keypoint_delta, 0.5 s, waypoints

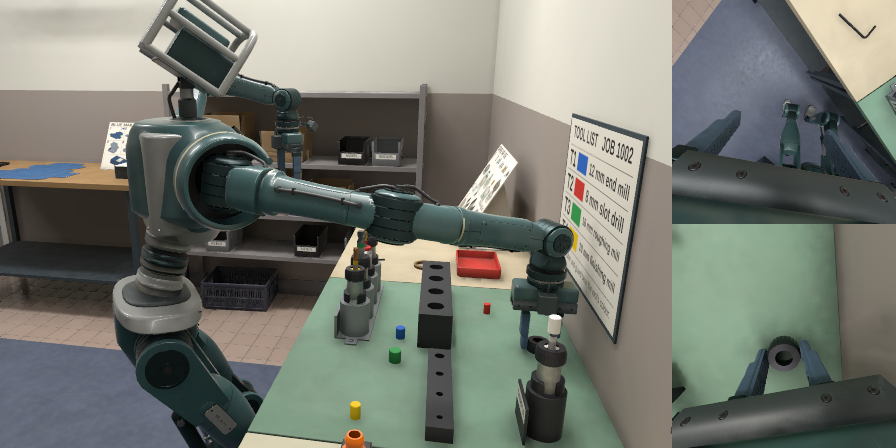R 386 497 924, 0 100 0, 98 0 -18, 41. L -133 282 1506, 0 100 0, 43 0 -90, 110. Base. Camera 512, 0 27 96, 100 0 0

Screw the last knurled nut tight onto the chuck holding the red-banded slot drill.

R492479506510500496490500504 B500500500
